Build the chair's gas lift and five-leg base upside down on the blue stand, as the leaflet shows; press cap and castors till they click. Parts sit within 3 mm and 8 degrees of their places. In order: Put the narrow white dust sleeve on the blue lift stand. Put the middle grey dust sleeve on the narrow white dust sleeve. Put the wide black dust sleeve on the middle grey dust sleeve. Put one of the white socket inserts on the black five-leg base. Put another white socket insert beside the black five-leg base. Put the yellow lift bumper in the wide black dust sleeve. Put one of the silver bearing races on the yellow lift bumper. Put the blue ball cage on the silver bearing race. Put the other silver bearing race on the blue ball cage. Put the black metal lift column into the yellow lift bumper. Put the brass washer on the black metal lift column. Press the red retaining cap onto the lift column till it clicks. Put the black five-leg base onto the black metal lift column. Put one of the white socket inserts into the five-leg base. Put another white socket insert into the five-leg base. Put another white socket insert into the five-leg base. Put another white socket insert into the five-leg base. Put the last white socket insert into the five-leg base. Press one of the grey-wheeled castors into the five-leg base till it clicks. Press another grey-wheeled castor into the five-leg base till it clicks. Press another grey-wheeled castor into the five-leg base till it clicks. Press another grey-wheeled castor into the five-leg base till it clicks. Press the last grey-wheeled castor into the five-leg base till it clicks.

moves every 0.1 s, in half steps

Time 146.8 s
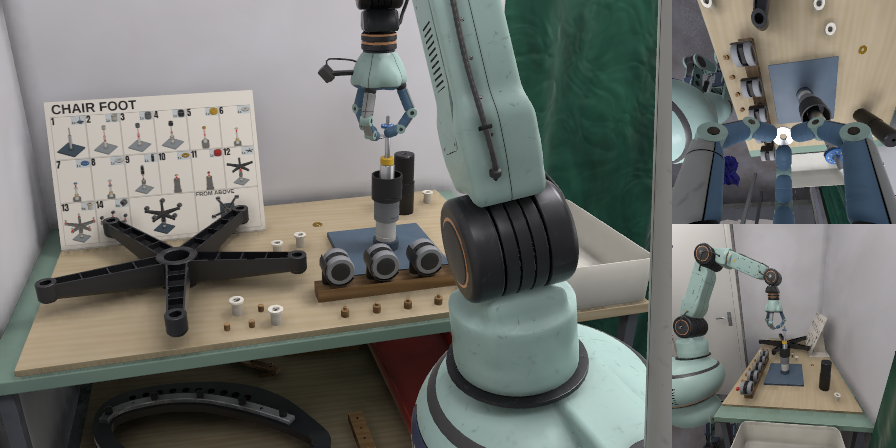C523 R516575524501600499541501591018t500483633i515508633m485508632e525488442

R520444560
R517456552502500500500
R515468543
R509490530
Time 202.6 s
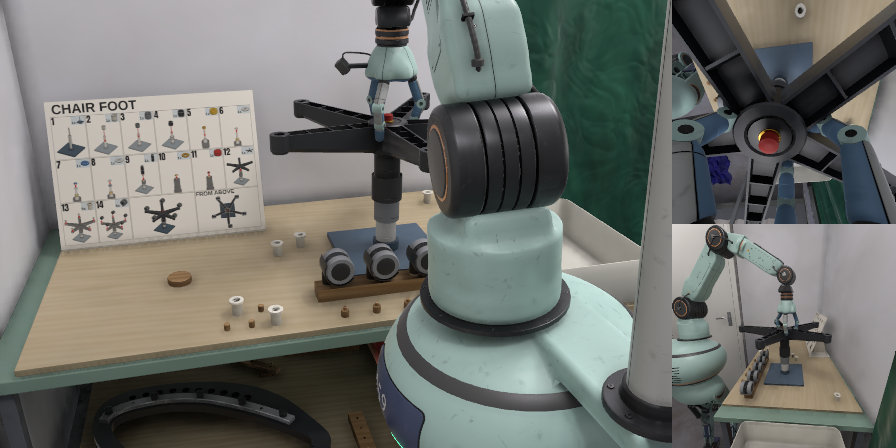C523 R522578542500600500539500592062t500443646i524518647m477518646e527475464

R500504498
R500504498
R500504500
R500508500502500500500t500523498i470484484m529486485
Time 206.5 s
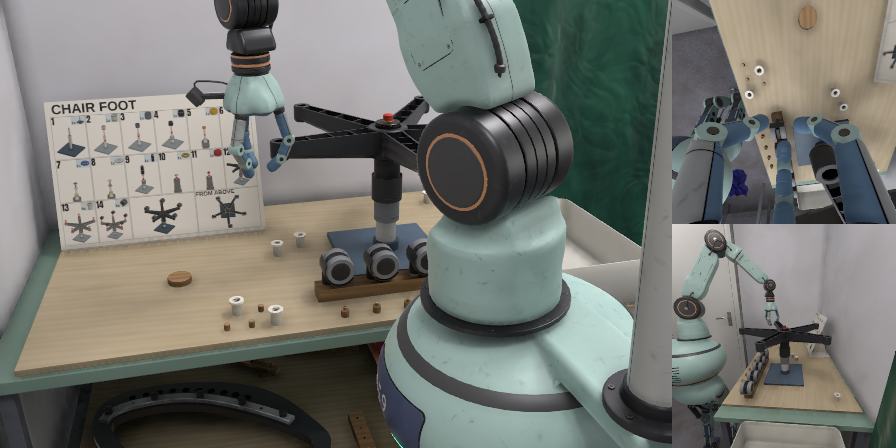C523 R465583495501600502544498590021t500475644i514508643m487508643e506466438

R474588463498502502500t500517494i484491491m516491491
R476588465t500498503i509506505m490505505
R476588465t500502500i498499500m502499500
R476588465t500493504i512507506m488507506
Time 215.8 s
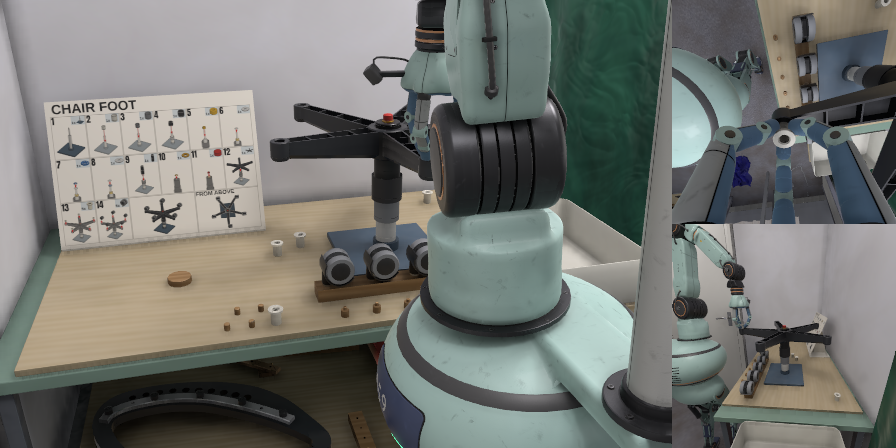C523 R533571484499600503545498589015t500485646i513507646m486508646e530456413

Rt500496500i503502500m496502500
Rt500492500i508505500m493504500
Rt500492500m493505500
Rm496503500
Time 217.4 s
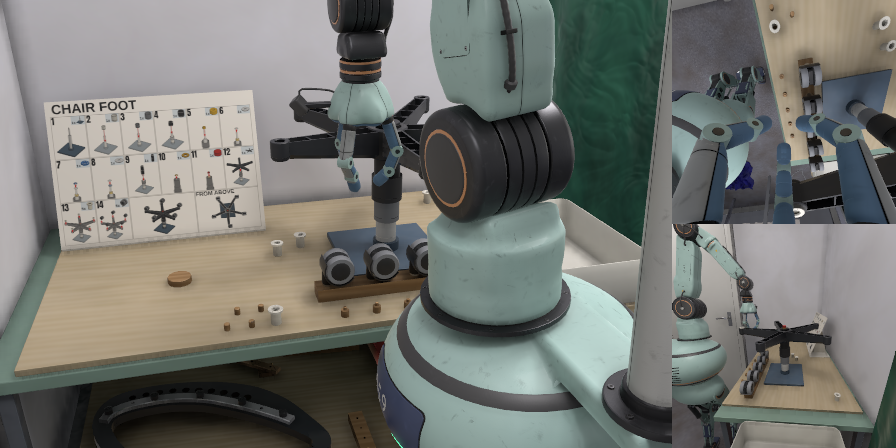C523 R505582479501600502545498589033t500476646i521512646m479512646e525457418

R431576488
R431576490
R433576490
R435576490
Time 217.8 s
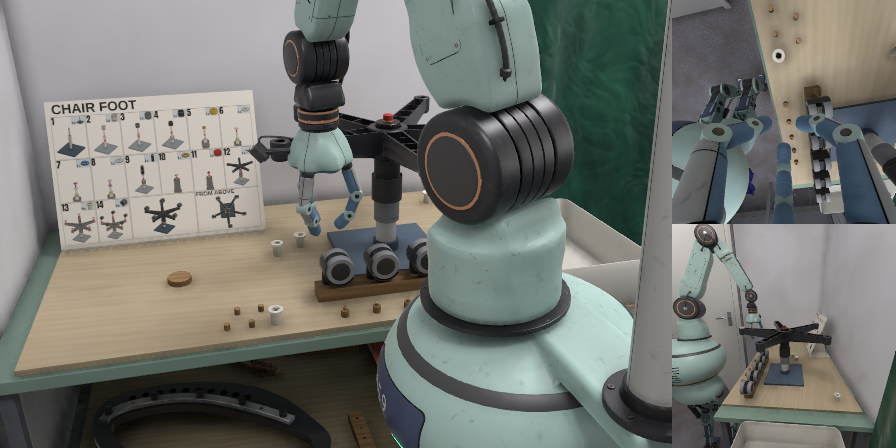C523 R490599476502600501545499589033t500476646i521512646m479512646e513462432

R435576490499500504500
R437574491
R441568491
R448560493
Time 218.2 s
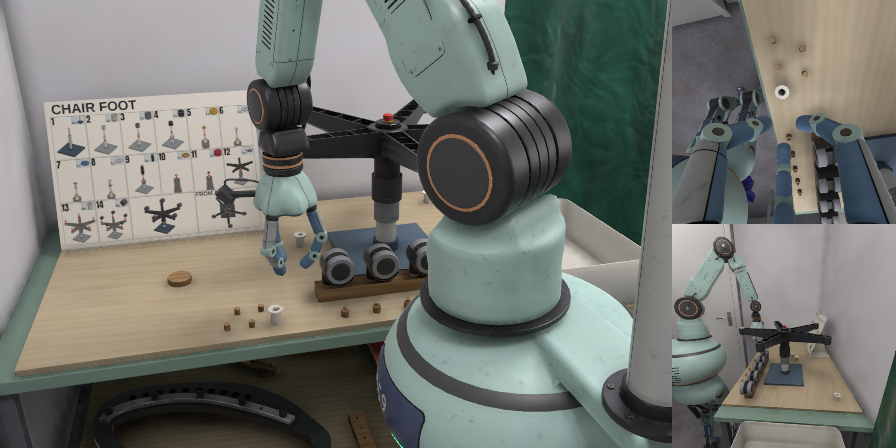C523 R477614474501600500545499589033t500476646i521512646m479512646e499471442

R459554493
R472548495
R486540499
R496528499
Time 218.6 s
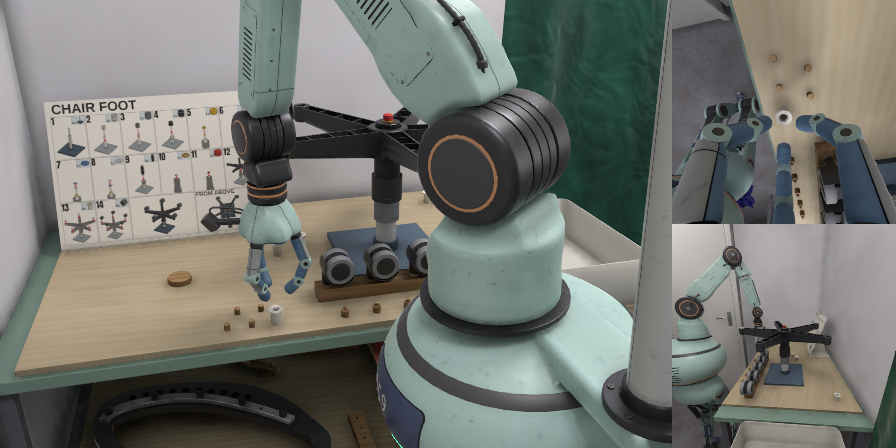C523 R472624473501600500546499589033t500476646i521512646m479512646e490479447

hold
hold
hold
hold
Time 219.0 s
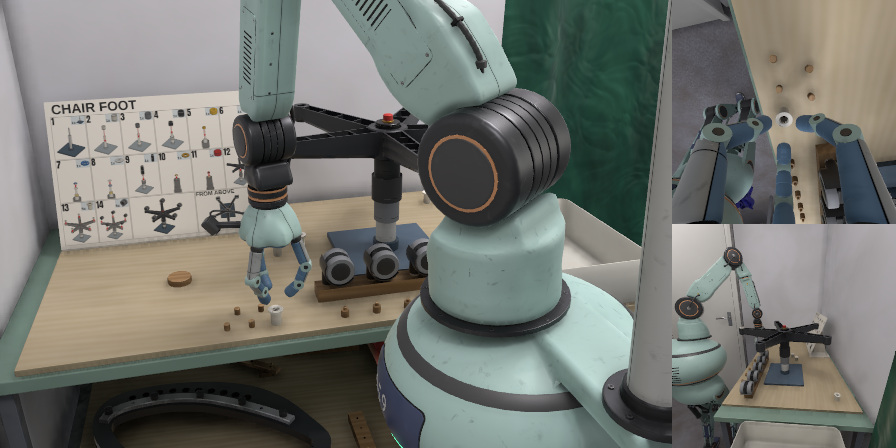C523 R472625473500600500545500589033t500476646i521512646m479512646e489480448

R500512500
R500524500
R500530500
R500532500
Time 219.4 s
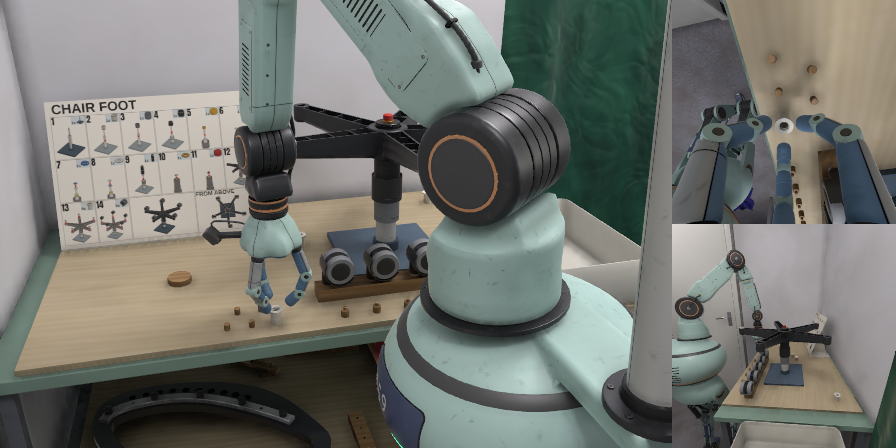C523 R472630473500600500545500589033t500476646i521512646m479512646e487483450

R500528500
R500524502
R500518500
R500512500
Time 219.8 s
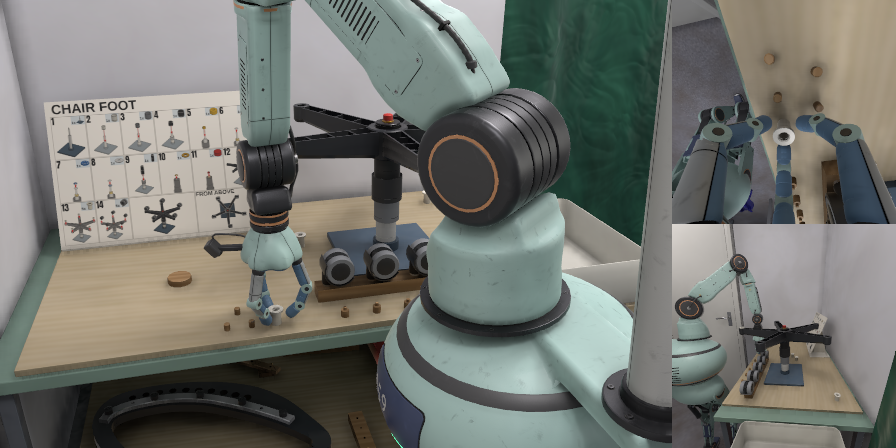C523 R472635473500600500545499589033t500476646i521512646m479512646e484488453

R500506500
hold
hold
R500500500498500500500t500504500i496498500m504498500
hold
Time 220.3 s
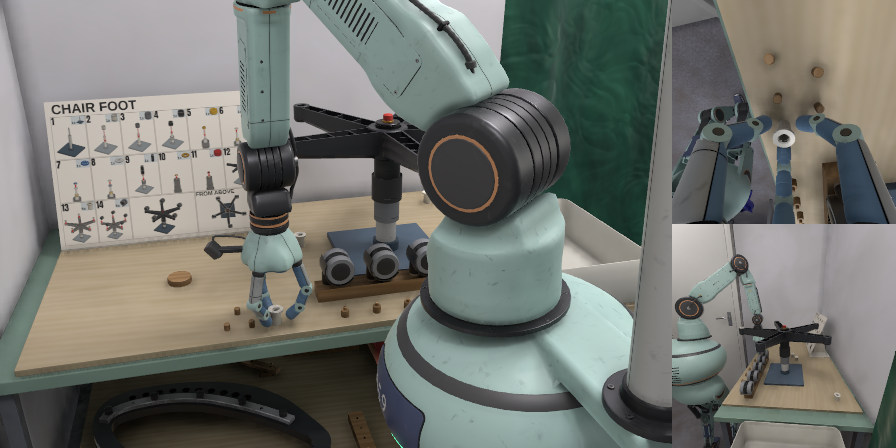C523 R472635473500600500545500589032t500476646i520512646m479512646e484488454

Ri496498500
Rt500504500i496497500m504498500
Rt500504500i496497500m504498500
Ri496497500
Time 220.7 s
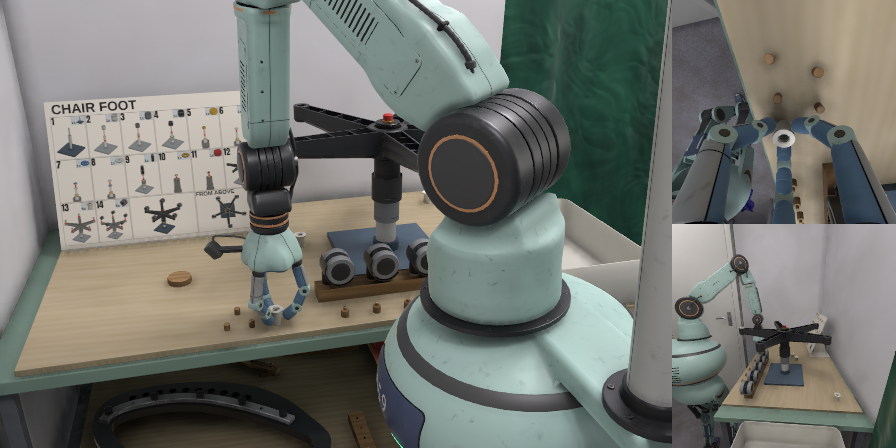C523 R472635473500600500546500589021t500482646i515509647m484509646e484488454

Rt500504500i496498500m504498500
Rt500504500i496498500m504498500
Ri495498500m504498500
Rt500501499i497498498m503498498
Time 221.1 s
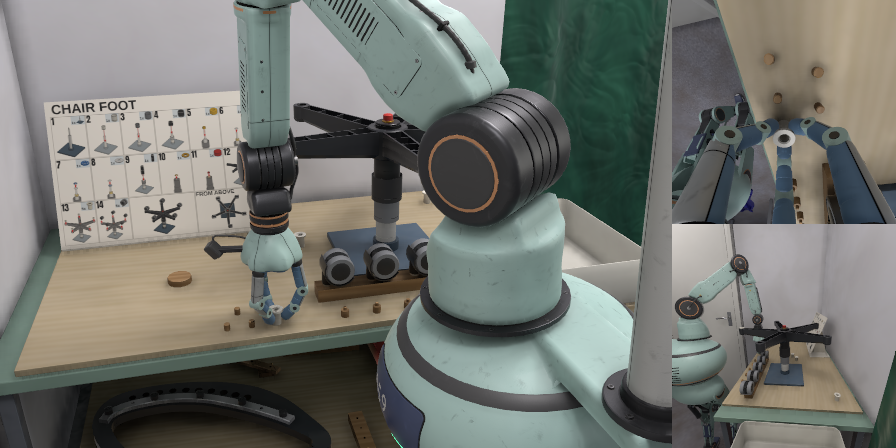C523 R472635473500600500545500589015t500485647i513507647m486508647e484488454

Rt500504498i493496496m507496496
Rt500505497i492495495m508495495
Ri493496496m506496497
Rt500504498
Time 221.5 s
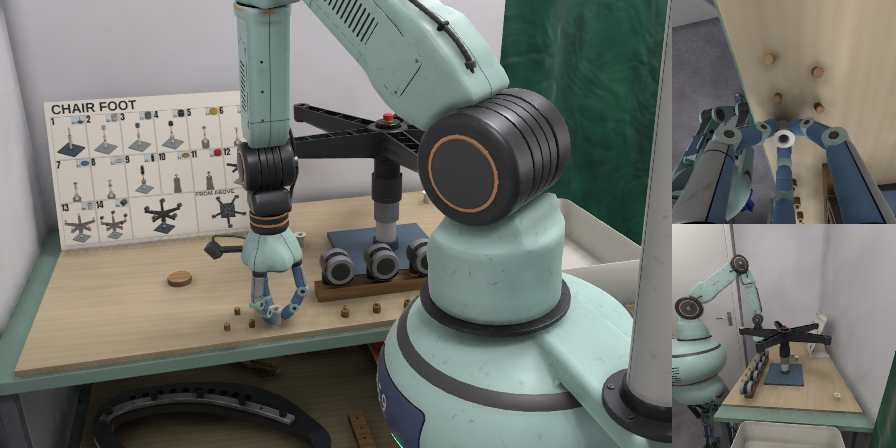C523 R472635473500600500546500589013t500485646i512506646m487508646e484488454

hold
Ri494497497m506496497
Rt500503499i495498498m505497498
R500496500
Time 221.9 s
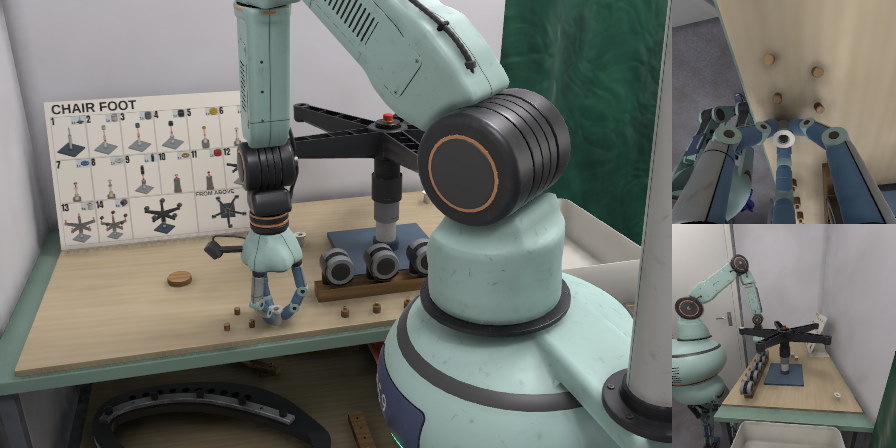C523 R472635473500600500545500589014t500485646i512507646m487508646e484488454

R500480500
R502460502i495497497m505497497
R501442508
R499428518
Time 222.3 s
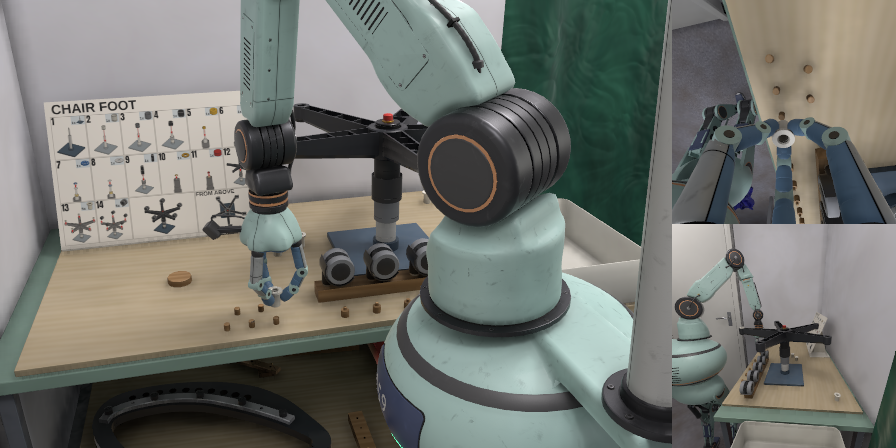C523 R472625474500600500545500589013t500485646i512506646m487508646e488482450

R499418528
R500412535500500500500t500504498i494497497m505496497
R500408536m506496497
R500408536t500505497i493496496m507495496
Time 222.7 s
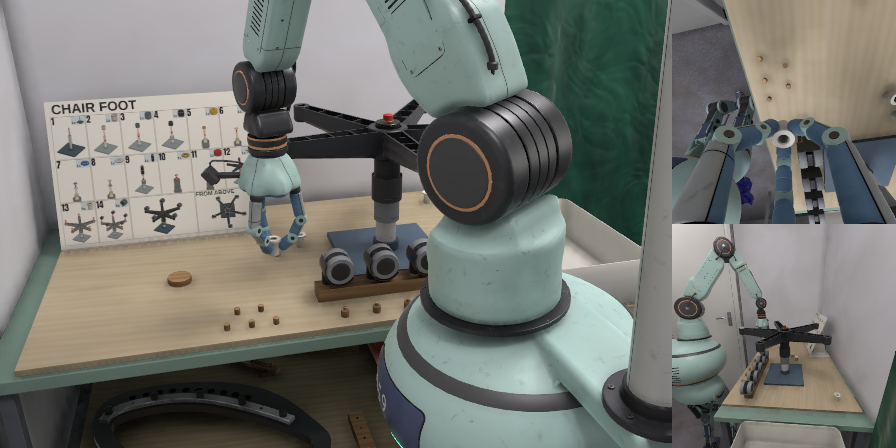C523 R472606482500600500545500589013t500485646i512506646m487508646e499471443

R499408538500500500500
R499406538t500505498
R499410538i493497497
R499410540500500500500
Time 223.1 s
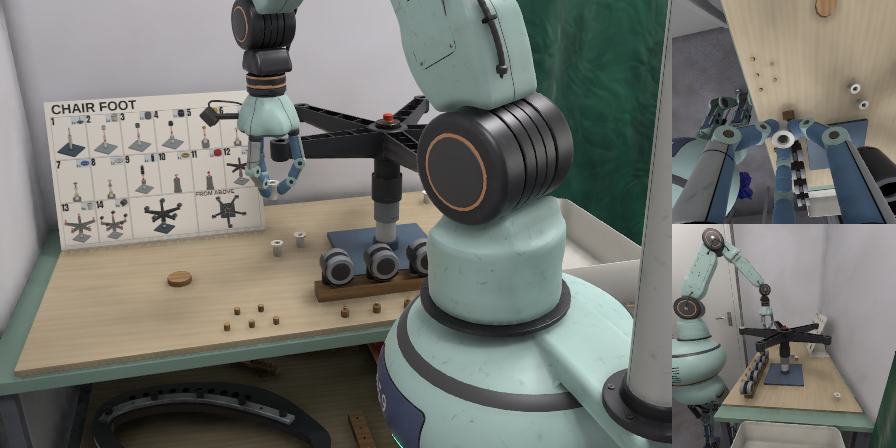C523 R471585490499600500546501589013t500485646i511506646m487507646e508465436

R500412543
R502414547
R503428549
R505442552
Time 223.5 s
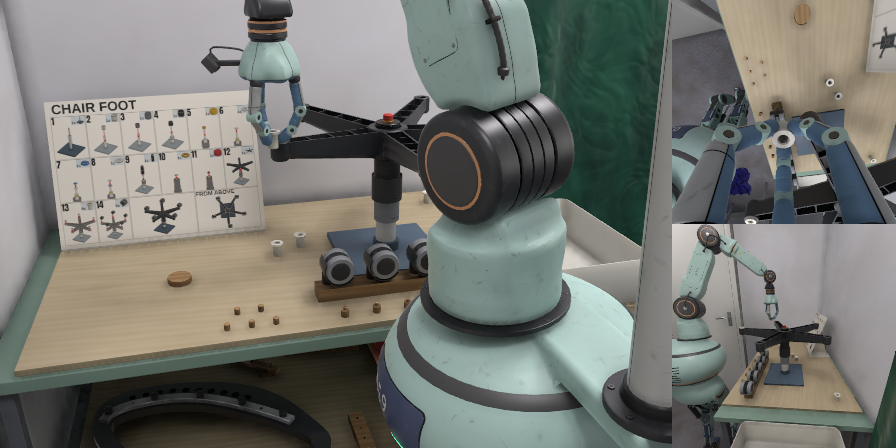C523 R472567501499600500546501589013t500485646i511506646m487507646e512463435

R507458550
R508474546502500500500
R506496534
R503514519
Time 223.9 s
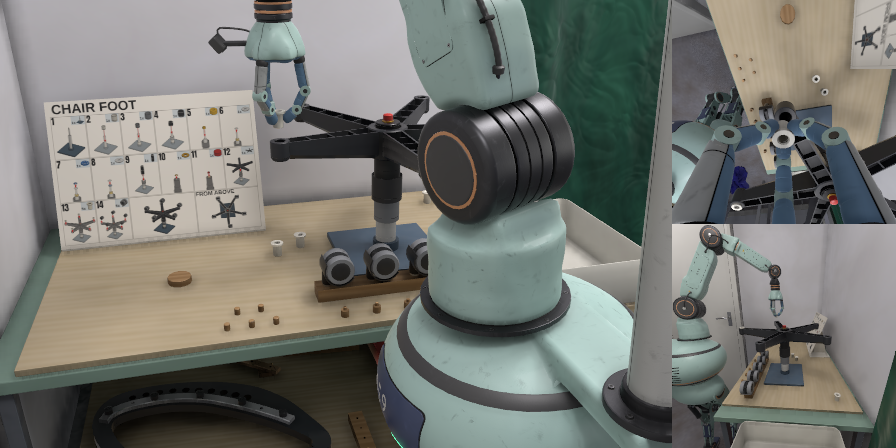C523 R473564509499600500546500589013t500485646i511506646m487507646e512464439

hold
hold
hold
R500502500
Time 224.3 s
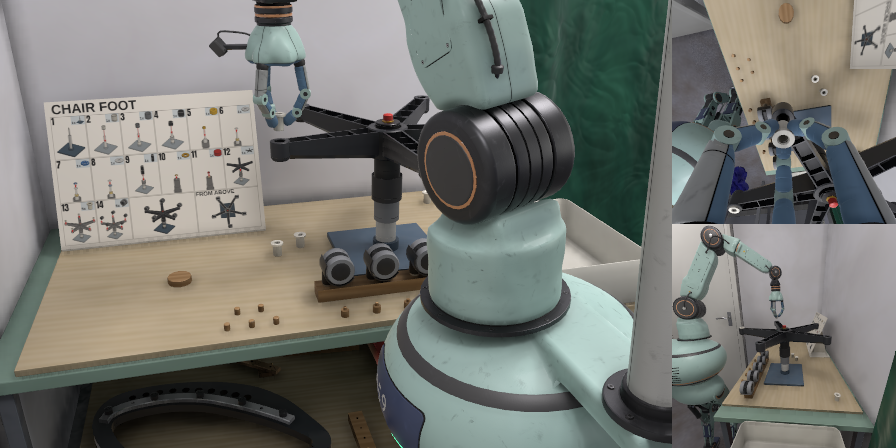C523 R473564510499600500546500589013t500485646i511506646m487507646e512465440

hold
hold
R500502500
hold
hold
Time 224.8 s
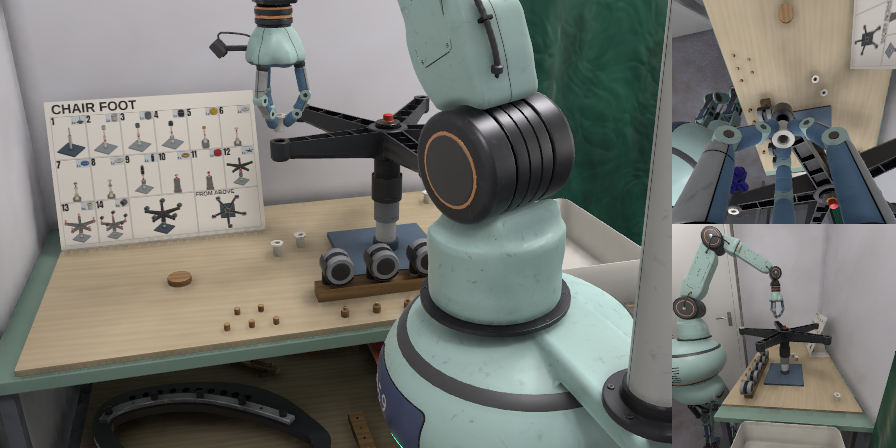C523 R473565510499600500546500589013t500485646i511506646m487507646e511465440

hold
R500502500i494496497m507497497
R502506498
R502510498502500498500
R500510500
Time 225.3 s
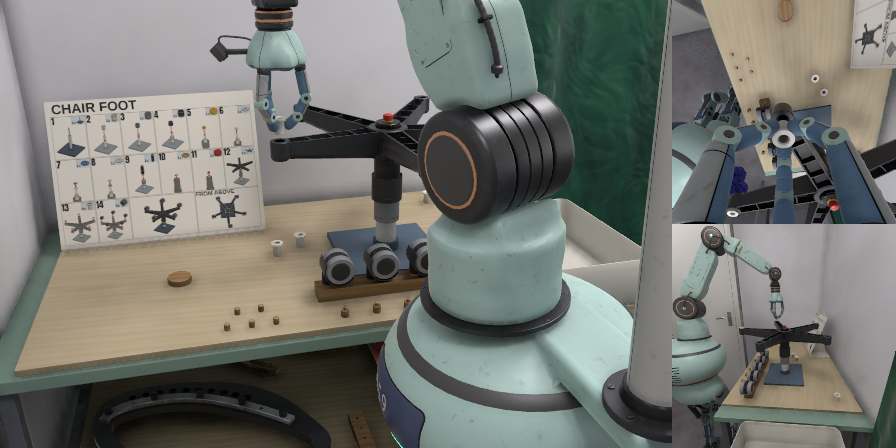C523 R473567510499600502545499589013t500485646i512506646m487508646e511465440

R500510500t500504498i494497497m505496497
R500512500t500503499i496498498m504497498
R500512500
R500510500
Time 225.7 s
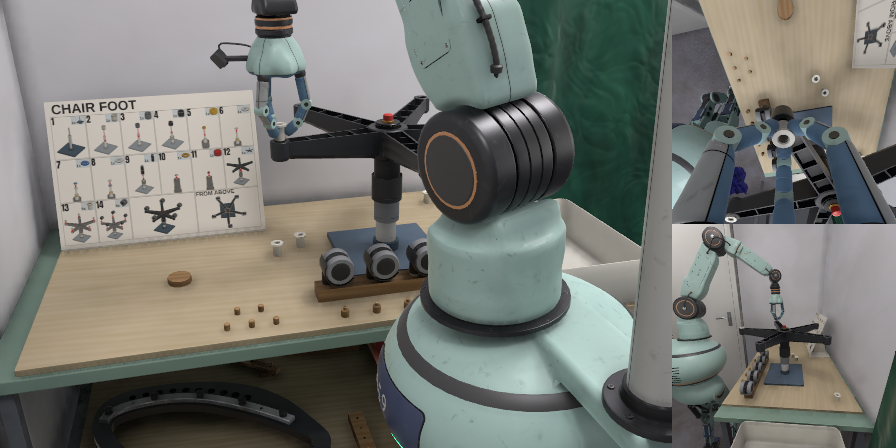C523 R473569510499600502546499589013t500485646i512506646m487508646e511466441

R500510500
R500510500
R500508500
hold
